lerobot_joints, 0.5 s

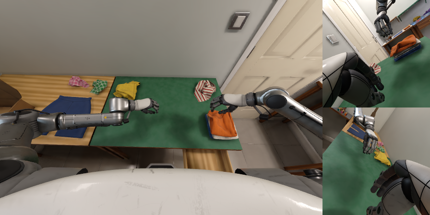R joints -2 73 -8 130 96 -51 -36, 448 -314 982, 8 19 -98, 37 90 21, 28, tips 15 29 134, 25 73 136, 7 73 135, -11 73 131. L joints 38 56 -78 120 26 -9 24, 487 42 910, 14 -45 -88, -27 84 -47, 4, tips 17 -40 135, 25 -60 135, 7 -61 135, -11 -61 131. Torso joints 811. Base. Head 0 56. Camera 125 0 1497, 56 0 -83, 0 -100 0
{"right_j1.pos": -2.0, "right_j2.pos": 72.7, "right_j3.pos": -8.5, "right_j4.pos": 130.5, "right_j5.pos": 96.4, "right_j6.pos": -50.8, "right_j7.pos": -36.0, "right_grip.pos": 27, "right_thumb_x.pos": 14.9, "right_thumb_y.pos": 28.6, "right_thumb_z.pos": 134.2, "right_index_x.pos": 24.7, "right_index_y.pos": 72.9, "right_index_z.pos": 135.7, "right_middle_x.pos": 6.6, "right_middle_y.pos": 73.0, "right_middle_z.pos": 135.1, "right_ring_x.pos": -11.2, "right_ring_y.pos": 73.2, "right_ring_z.pos": 131.0, "left_j1.pos": 38.0, "left_j2.pos": 56.1, "left_j3.pos": -78.1, "left_j4.pos": 119.8, "left_j5.pos": 26.2, "left_j6.pos": -8.7, "left_j7.pos": 24.2, "left_grip.pos": 4, "left_thumb_x.pos": 16.8, "left_thumb_y.pos": -40.3, "left_thumb_z.pos": 134.6, "left_index_x.pos": 24.7, "left_index_y.pos": -60.1, "left_index_z.pos": 135.5, "left_middle_x.pos": 6.6, "left_middle_y.pos": -60.8, "left_middle_z.pos": 135.1, "left_ring_x.pos": -11.1, "left_ring_y.pos": -61.0, "left_ring_z.pos": 131.3, "t1.pos": 811.0, "forward.pos": 0.0, "left.pos": 0.0, "turn_left.pos": 0.0, "pan.pos": 0.1, "tilt.pos": 56.1}

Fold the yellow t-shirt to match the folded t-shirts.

{"right_j1.pos": -2.4, "right_j2.pos": 72.7, "right_j3.pos": -8.0, "right_j4.pos": 130.2, "right_j5.pos": 97.3, "right_j6.pos": -50.8, "right_j7.pos": -36.8, "right_grip.pos": 28, "right_thumb_x.pos": 15.0, "right_thumb_y.pos": 28.0, "right_thumb_z.pos": 134.8, "right_index_x.pos": 24.8, "right_index_y.pos": 73.5, "right_index_z.pos": 135.8, "right_middle_x.pos": 6.4, "right_middle_y.pos": 73.5, "right_middle_z.pos": 135.5, "right_ring_x.pos": -11.2, "right_ring_y.pos": 73.2, "right_ring_z.pos": 131.0, "left_j1.pos": 38.0, "left_j2.pos": 56.0, "left_j3.pos": -78.0, "left_j4.pos": 119.9, "left_j5.pos": 26.1, "left_j6.pos": -8.9, "left_j7.pos": 24.3, "left_grip.pos": 4, "left_thumb_x.pos": 16.6, "left_thumb_y.pos": -39.9, "left_thumb_z.pos": 134.9, "left_index_x.pos": 24.7, "left_index_y.pos": -60.1, "left_index_z.pos": 136.0, "left_middle_x.pos": 6.6, "left_middle_y.pos": -60.8, "left_middle_z.pos": 135.1, "left_ring_x.pos": -11.1, "left_ring_y.pos": -61.8, "left_ring_z.pos": 131.3, "t1.pos": 811.0, "forward.pos": 35.7, "left.pos": 117.1, "turn_left.pos": -0.7, "pan.pos": 0.2, "tilt.pos": 56.1}
